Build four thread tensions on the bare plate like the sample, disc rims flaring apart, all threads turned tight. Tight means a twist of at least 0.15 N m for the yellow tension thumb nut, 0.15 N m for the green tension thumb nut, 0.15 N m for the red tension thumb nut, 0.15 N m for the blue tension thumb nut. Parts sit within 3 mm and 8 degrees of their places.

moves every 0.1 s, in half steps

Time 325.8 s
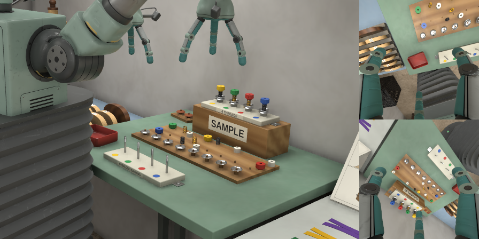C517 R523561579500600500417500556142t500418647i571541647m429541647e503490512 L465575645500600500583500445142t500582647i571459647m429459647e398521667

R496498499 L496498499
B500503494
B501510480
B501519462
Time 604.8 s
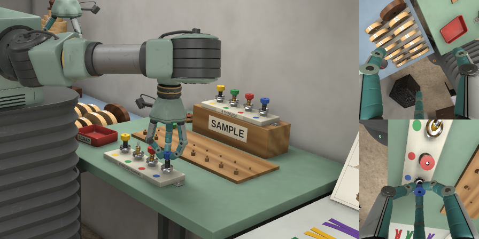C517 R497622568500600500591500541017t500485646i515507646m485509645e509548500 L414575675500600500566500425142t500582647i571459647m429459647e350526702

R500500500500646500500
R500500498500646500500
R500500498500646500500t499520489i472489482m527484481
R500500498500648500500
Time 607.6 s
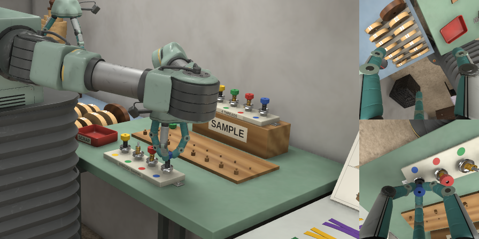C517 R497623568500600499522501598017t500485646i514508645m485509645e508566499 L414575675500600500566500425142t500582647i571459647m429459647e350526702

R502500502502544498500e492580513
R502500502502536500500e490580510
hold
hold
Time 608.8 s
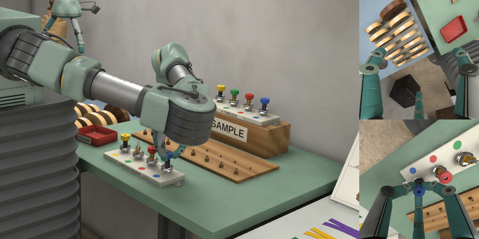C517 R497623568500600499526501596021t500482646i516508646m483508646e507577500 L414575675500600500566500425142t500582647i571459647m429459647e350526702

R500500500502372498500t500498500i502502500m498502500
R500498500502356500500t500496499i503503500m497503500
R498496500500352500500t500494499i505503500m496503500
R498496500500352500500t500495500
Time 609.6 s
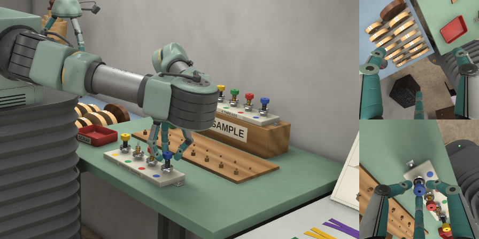C517 R497623568500600500402500522035t500475646i521513647m478513647e508570499 L415575675500600500566500425142t500582647i571459647m429459647e350526702

R498498500500352500500
R498496500500352500500
R496496499500352500500
R498496500500352500500
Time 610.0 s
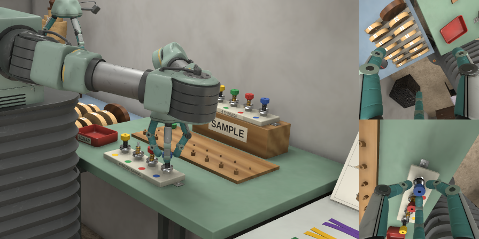C517 R497623568500600500418500442034t500475646i521513647m478513647e508567499 L415575675500600500566500425142t500582647i571459647m429459647e350526702

R498498500500352500500
R498498500502352500500
R498498498502354500500
R498496498500354500500
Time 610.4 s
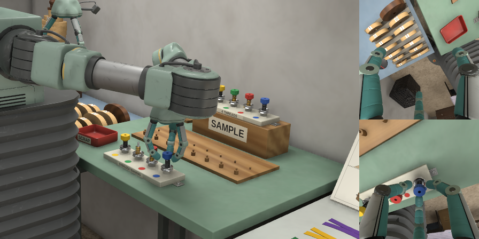C517 R497623568500600500487500401034t500475646i521513647m478513647e508564499 L415575675500600500566500425142t500582647i571459647m429459647e350526702

R498496498500352500500
R498496500500352500500e504478503
R498498500500352500500
R498498500500352500500
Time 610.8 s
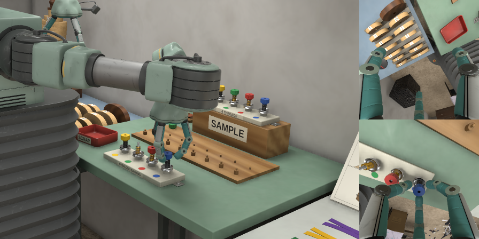C517 R497623568500600500556500417034t500475646i521513647m478513647e509561499 L415575675500600500566500425142t500582647i571459647m429459647e350526702

R498498500500352500500
R498498500500352500500
R498496500500354500500
R498496500500352500500
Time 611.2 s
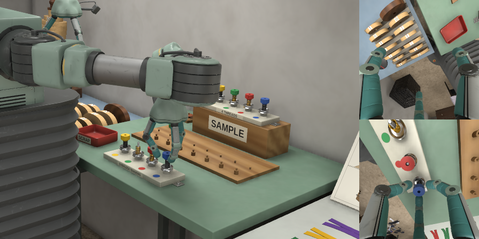C517 R497623568500600500599500486034t500475646i521513647m478513647e509558499 L415575675500600500566500425142t500582647i571459647m429459647e350526702

R498496500500352500500
R498498500500352500500
R498498500500352500500
R498498500500360500500e502480502
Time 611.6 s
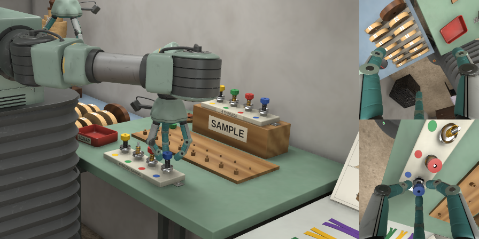C517 R497623568500600500570500571034t500475646i521513647m478513647e509556499 L415575675500600500566500425142t500582647i571459647m429459647e350526702

R498498500500398500500
hold
R498498500500478500500
hold
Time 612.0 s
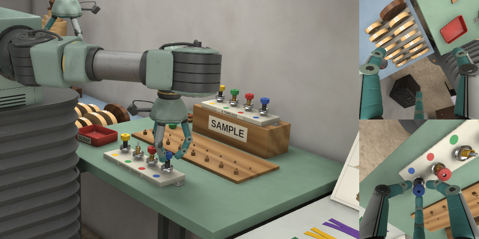C517 R497623568500600500542500591034t500475646i521513647m478513647e509554500 L415575675500600500566500425142t500582647i571459647m429459647e350526702

hold
hold
R498496498500504500500t500504501i495497500m504498500
R498496498500506500500
R498498500500510500500t500505500i495497500m504497500
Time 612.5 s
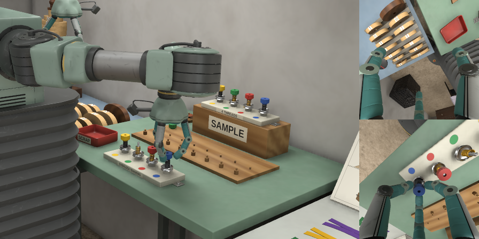C517 R497623568500600500543500590027t500478647i518510647m481511647e509554499 L415575675500600500566500425142t500582647i571459647m429459647e350526702

R498498500500520500500t500506500i495497500m504497500
R498498500500554500500t500506500i495497500m504497500
R498498500500592500500t500503500i500500499m505498500
R498498500500620500500i497498498m502499499
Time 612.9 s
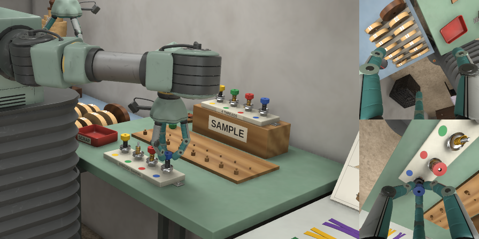C517 R497623568500600500570500571021t500482648i516509647m484510647e509555499 L415575675500600500566500425142t500582647i571459647m429459647e350526702

R498498500500634500500t500511494i486492492m512493493
R498498500500638500500t500518490i477487487m520487487
R498498500500640500500t500519490i476487486m521486486
R498496500500640500500t500521489i475486483m523484484
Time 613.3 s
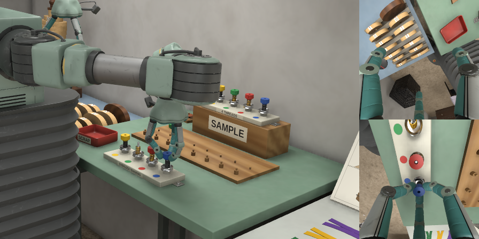C517 R497623568500600500600500502018t500483646i514509646m485509646e509558499 L415575675500600500566500425142t500582647i571459647m429459647e350526702

R498496500500640500500t500522487i473484481m525483482
R498496498500640500500t500523487i473483480m526482481
R498496500500640500500e501508504
R498496500500640500500t500521488i475484483m523484483
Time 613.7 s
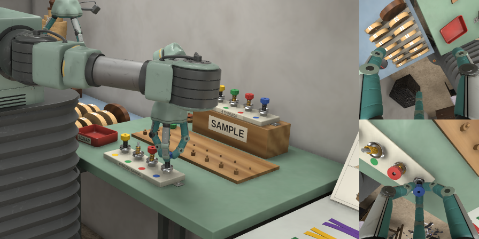C517 R497623568499600500572501431017t500483646i513509646m486509646e509560499 L415575675500600500566500425142t500582647i571459647m429459647e350526702

R496496499498640500500t500523486i473483480m526482480
R496496499498640500500t500521488i476484483m523484483
R496496499500638500500t500517492i480487488m518486488
R498496500500638498500
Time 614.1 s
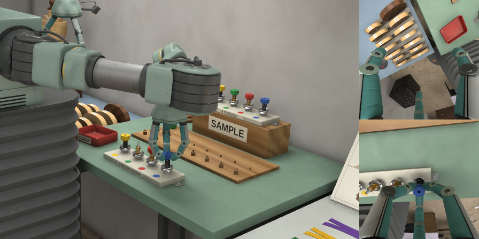C517 R497623568500600500502500400018t500483646i514509646m486509646e509562499 L415575675500600500566500425142t500582647i571459647m429459647e350526702

R498496500500640498500t500518491i479486486m519485487
R498496502500640500500t500521488i476485483m522484484
R498496502500640500500t500518491i480487487m518486488
R498496502500640500500t500520490i477486485m520484486
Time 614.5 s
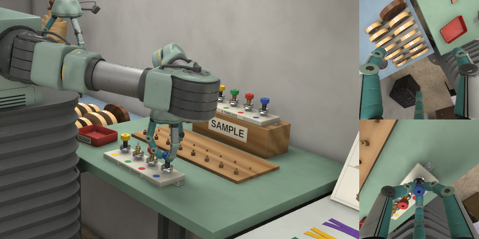C517 R497623568500600500431500428018t500483647i514508646m486509646e508565499 L415575675500600500566500425142t500582647i571459647m429459647e350526702

R498496502500640500500t500522488i475484482m523483483
R498496502500640500500t500524486i473483479m525481480
R498496502500640500500i473482480
R498496500500640500500e499516504
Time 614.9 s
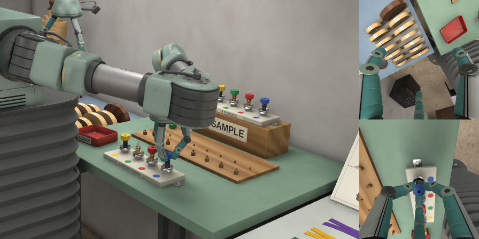C517 R497623568500600500400500498017t500483646i514508646m486509646e508569499 L415575675500600500566500425142t500582647i571459647m429459647e350527702

R500496500500640500500
R500496500500640500500
R500496500500640500500t500518491i479486487m519484487
R500496500500640500500t500519490i478485486m520484486
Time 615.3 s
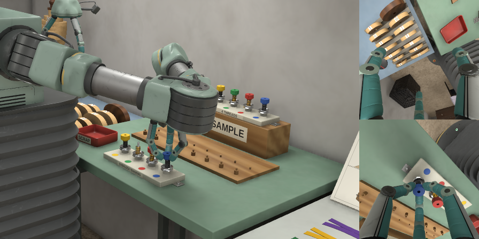C517 R497623568500600500422500562017t500483647i514508646m486509646e508571499 L415575675500600500566500425142t500582647i571459647m429459647e350526702

R500496500500640500500t500522488i476484483m522482483
R500496500500640500500t500524486i473482479m525481480
R498496500500636500500i473482480
R498496500500620498500m524481481
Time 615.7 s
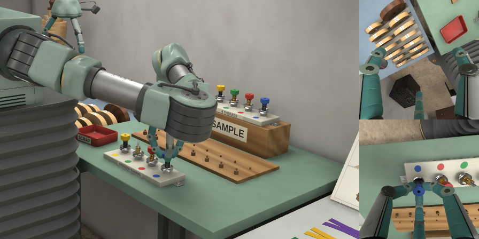C517 R497623568499600500497500600017t500483647i514508646m486509646e507576500 L415575675500600500566500425142t500582647i571459647m429459647e350526702

R498496500500602498500
R498496500500586500500t500518490i479486486m518484487
R498496498500570500500t500517491i481487488m517485488e494542513
R498496498500544500500t500518491
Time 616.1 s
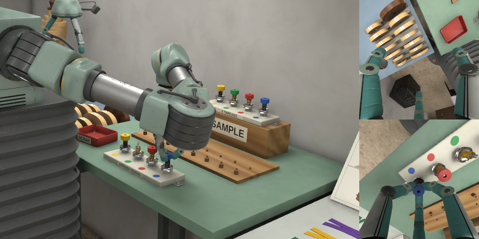C517 R497623568500600500543500590018t500483647i514508646m485508646e507580500 L415575675500600500566500425142t500582647i571459647m429459647e350526702

Rm517485488
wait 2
Rt500520489i478485485m519483486
Rt500518491i481487488m518487488
R498496498500496500500t500507497i493495496m507494496
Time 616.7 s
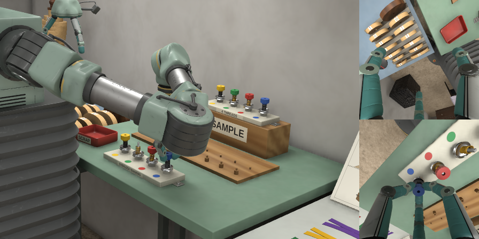C517 R497623568500600500549500587018t500483647i514508646m485508646e506583501 L415575675500600500566500425142t500582647i571459647m429459647e350526702

R498496498500488500500t500499500i501500500m499500500
R498496498500452500500t500498500i502501500m498501500
R498498500500408500500t500497500i502501500m498501500
R498498500500376500500t500496500i503501500m497502500
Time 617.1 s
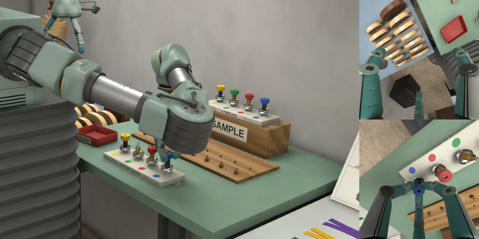C517 R497623568500600500528500596023t500480647i516510647m483510646e506581501 L415575675500600500566500425142t500582647i571459647m429459647e350526702

R498498500500360500500t500495499i506503499m495503500
R498498500500354500500t500496500i505502500m496502500
R498498498500352500500t500498500
R498496498500352500500m499501500
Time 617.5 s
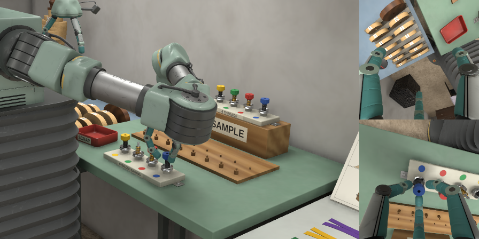C517 R497623568500600500451500587033t500475647i521512647m479512646e507576500 L415575675500600500566500425142t500582647i571459647m429459647e350526702

R498496500500352500500
R498498500500352500500
R498498500500354500500
R498498498500354500500
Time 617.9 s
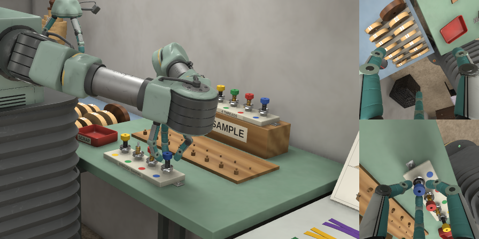C517 R497623568500600499403500522034t500475647i522512647m479513646e508572500 L415575675500600500566500425142t500582647i571459647m429459647e350526702

R498496500502352500500
R496496499502352500500
R496496499502352500500
R498498500500352500500
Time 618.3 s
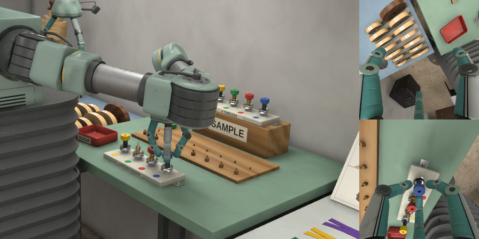C517 R497623568500600500418500443034t500475647i522512647m479513646e508568499 L415575675500600500566500425142t500582647i571459647m429459647e350526702

R498498500500352500500
R498498500500352500500
R498496500500352500500
R498496498500352500500
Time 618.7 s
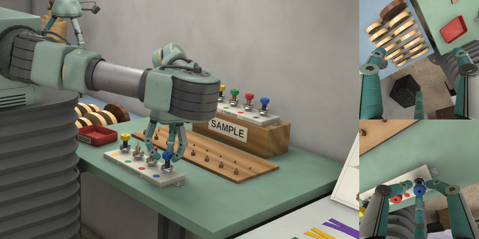C517 R497623568500600500477500403034t500475647i522512647m479513646e509565499 L415575675500600500566500425142t500582647i571459647m429459647e350526702

R498496498502354500500
R498498498502354500500
R498498500500352500500
R498498500500352500500
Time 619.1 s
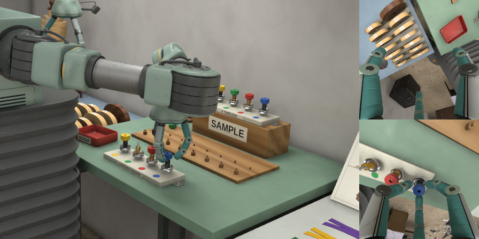C517 R497623568500600500564500423034t500475647i522512647m479513646e508563499 L415575675500600500566500425142t500582647i571459647m429459647e350526702

R498498500500352500500
R498496500500352500500
R498498500500352500500
R498498500500352500500
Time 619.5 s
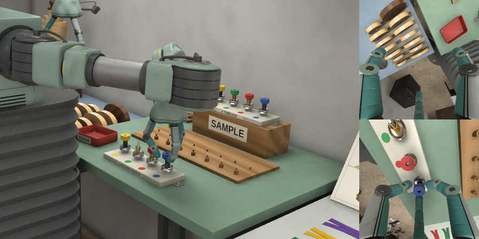C517 R497623568500600500600500496034t500475647i522512647m479513646e509560499 L415575675500600500566500425142t500582647i571459647m429459647e350526702

R500498500500352500500e501478504 Le502500500
R498496500500352500500
R498496500500358500500
R498496500500394500500
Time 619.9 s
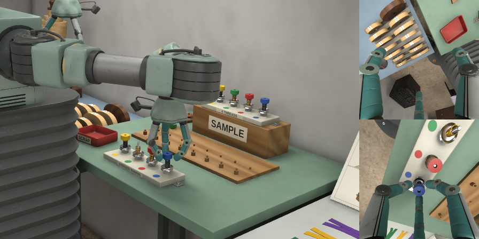C517 R497623568500600500571500571034t500475647i522512647m479513646e509557499 L415575675500600500566500425142t500582647i571459647m429459647e350526702

R498498500
R498498500500476500500
hold
hold
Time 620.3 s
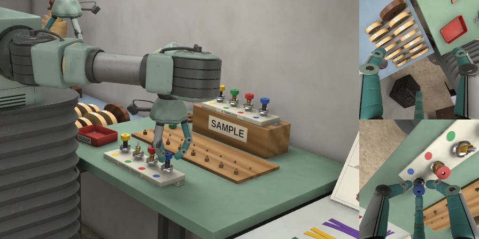C517 R497623568500600500550500587034t500475647i522512647m479513646e509556499 L415575675500600500566500425142t500582647i571459647m429459647e350526702

hold
R498498498500502500500t500505500i495497500m504498500
R498498498500506500500
R498498498500510500500t500505500i495497500m504498500
R498496500500520500500t500505500i495497500m504497500
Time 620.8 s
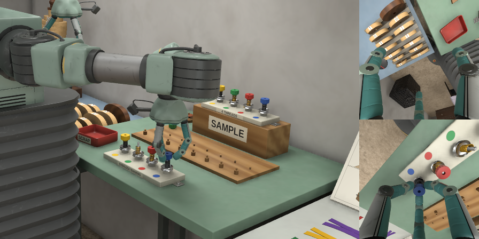C517 R497623568500600500552500586025t500480647i517510647m482511646e509556499 L415575675500600500566500425142t500582647i571459647m429459647e350526702

R498496500500556500500t500505500i495497500m504497500
R498496500500596500500t500503500i499500499m504497500
R498498500500628500500t500505497i492496496m506496497
R498498500500640500500t500514492i481490488m517490489
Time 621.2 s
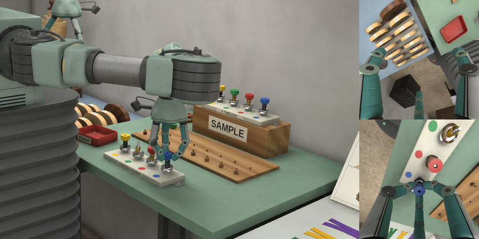C517 R497623568500600500583500556021t500482647i516509647m484510647e509558499 L415575675500600500566500425142t500582647i571459647m429459647e350526702

R498498500500646500500t500517491i477488486m520488487
R498496500500646498500t500519490i475487484m522487485
R498496500500648498500t500520489i473486482m523485484
R498496500500648498500t500522487i471484480m526484481
